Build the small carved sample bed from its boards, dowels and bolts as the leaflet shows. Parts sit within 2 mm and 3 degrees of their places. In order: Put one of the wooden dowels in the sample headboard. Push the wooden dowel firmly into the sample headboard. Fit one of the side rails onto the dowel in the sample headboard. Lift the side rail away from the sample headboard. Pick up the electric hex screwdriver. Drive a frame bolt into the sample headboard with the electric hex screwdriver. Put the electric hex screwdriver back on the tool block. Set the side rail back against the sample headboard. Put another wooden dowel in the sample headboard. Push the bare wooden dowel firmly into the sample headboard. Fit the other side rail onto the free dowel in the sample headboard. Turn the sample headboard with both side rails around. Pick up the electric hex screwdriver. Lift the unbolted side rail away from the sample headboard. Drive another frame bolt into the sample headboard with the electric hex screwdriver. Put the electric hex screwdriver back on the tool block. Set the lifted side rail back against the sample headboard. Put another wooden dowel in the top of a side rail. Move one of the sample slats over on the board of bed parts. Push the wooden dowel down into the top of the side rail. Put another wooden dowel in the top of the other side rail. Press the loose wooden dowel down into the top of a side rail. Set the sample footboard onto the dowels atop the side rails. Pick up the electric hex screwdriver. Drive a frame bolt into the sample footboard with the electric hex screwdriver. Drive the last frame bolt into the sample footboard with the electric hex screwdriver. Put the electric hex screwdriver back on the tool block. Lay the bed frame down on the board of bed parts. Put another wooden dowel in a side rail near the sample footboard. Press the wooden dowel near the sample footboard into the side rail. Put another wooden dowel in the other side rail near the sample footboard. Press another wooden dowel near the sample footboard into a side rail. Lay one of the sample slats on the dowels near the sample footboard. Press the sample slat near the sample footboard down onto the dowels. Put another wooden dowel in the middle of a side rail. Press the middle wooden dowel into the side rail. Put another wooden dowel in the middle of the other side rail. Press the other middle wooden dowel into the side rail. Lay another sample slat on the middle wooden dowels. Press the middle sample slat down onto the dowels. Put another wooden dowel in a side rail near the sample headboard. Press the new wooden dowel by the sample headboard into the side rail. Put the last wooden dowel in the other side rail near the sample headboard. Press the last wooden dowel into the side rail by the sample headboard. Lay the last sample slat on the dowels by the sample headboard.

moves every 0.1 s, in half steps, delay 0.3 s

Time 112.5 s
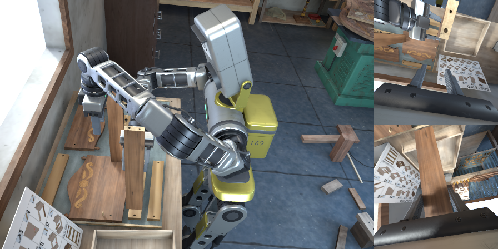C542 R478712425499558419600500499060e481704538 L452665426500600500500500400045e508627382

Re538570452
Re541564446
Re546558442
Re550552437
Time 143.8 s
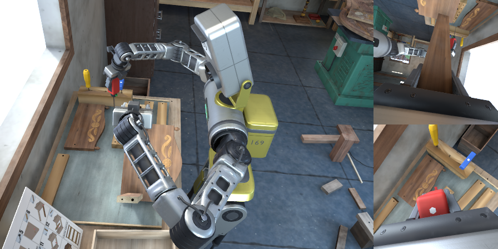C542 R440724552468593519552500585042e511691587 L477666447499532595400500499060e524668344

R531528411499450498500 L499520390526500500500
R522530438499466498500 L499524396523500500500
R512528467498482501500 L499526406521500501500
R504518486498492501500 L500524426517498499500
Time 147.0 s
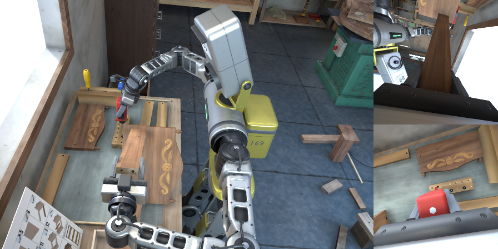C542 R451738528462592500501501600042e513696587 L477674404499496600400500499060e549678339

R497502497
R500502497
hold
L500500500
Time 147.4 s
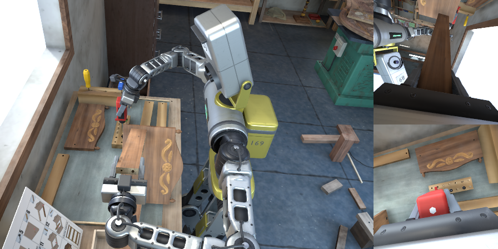C542 R450739528462593500501500600042e513697586 L477674404499496600400500499060e549678339

R500498500
hold
R500496500
R500488500
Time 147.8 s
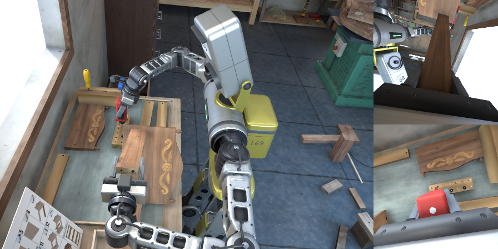C542 R450739528462593500501500600042e513697586 L477674404499496600400500499060e549678339

R500478500
R500464500
R500452500499500498500
R503450497492502496500
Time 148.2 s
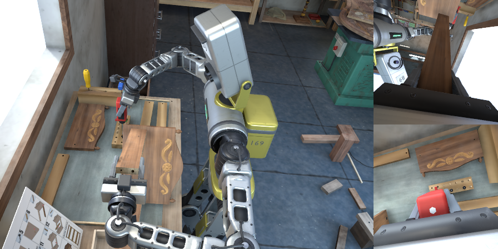C542 R450737528462593500501501600042e513696586 L477674404499496600400500499060e549678339

R506458498482506491500
R511478501468512482500
R516496500454516475500
R518508501448520470500
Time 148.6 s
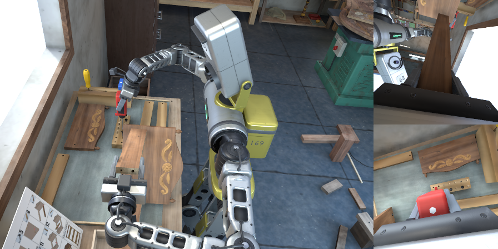C542 R451728528465593496502505600042e512693587 L477674404499496600400500499060e549678339

R521514501442522467500
R524520498440522466500
R526524497440522466500
R526530494440520466500
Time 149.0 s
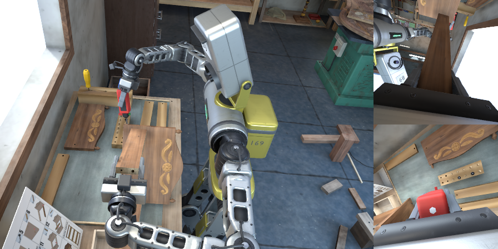C542 R455728528484591461523542588042e521692591 L477674404499496600400500499060e549678339

R528536493440518466500
R527538496440518466500
R527534499438520465500
R527530502438520465500
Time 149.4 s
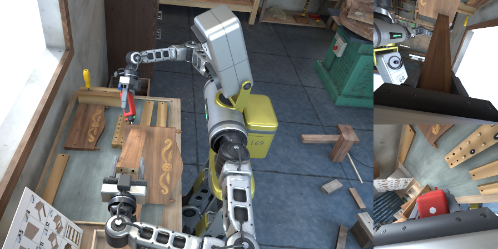C542 R460734527495570429546565560042e530694594 L477674404499496600400500499060e549678339

R525528506438520465500
R523524510440520466500
R520520509442520467500
R517510499451516470500
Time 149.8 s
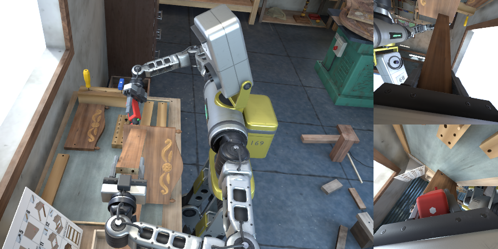C542 R467743528494525403573567513042e535701594 L477674404499496600400500499060e549678339

R511502488461512477500
R506494482477508488500
R504490479488504494500
R502492486
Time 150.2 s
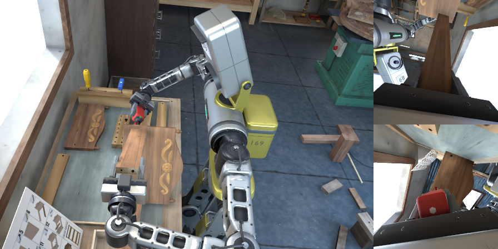C542 R470746529484493401585550483042e539711590 L477674404499496600400500499060e549678339

hold
hold
R501494494
R503490488
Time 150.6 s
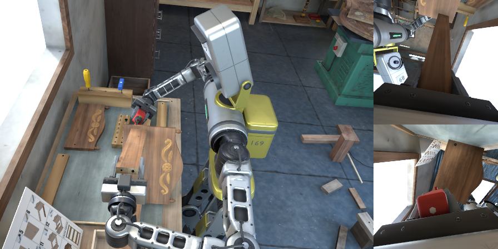C542 R471745525481486403586545477042e539712590 L477674404499496600400500499060e549678339

R505488483
R503488482
R502490483
R500492487
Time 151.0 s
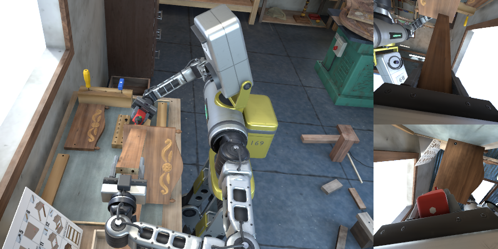C542 R471743523481486403586545477042e540711590 L477674404499496600400500499060e549678339

R500494490
R501494492
R501494494
R500496497
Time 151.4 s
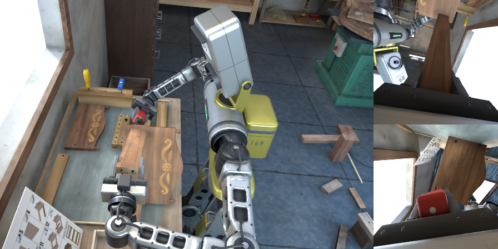C542 R471742520481486403586545477042e540711591 L477674404499496600400500499060e549678339

hold
hold
hold
R500498497
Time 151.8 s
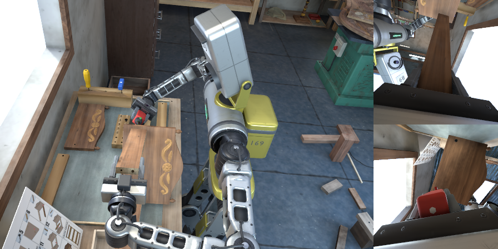C542 R471741519481486403586545477042e540710591 L477674404499496600400500499060e549678339

R501496494
R501494492
R501494492
R501494492
R499494493
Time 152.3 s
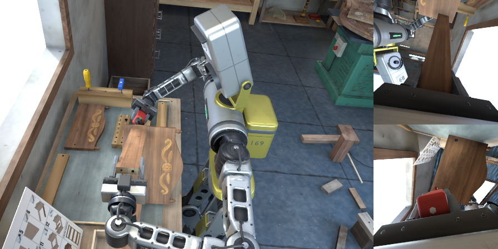C542 R471741518481486403586545477042e540710591 L477674404499496600400500499060e549678339

R499494493
R499494493
R501494492497500500500
R500494490
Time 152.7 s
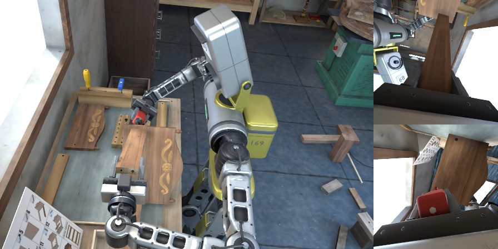C542 R471740517481487403586545477042e540710591 L477674404499496600400500499060e549678339

R500492490
R500492490
R501492489
R500490487
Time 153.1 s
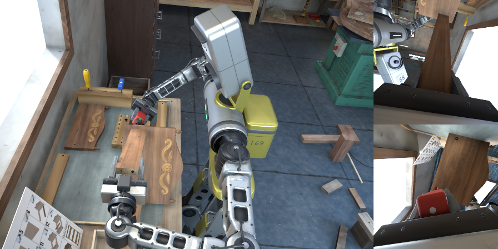C542 R471740516481486403586545477042e540710591 L477673404499496600400500499060e549678339

R500490487
hold
R502490486
hold
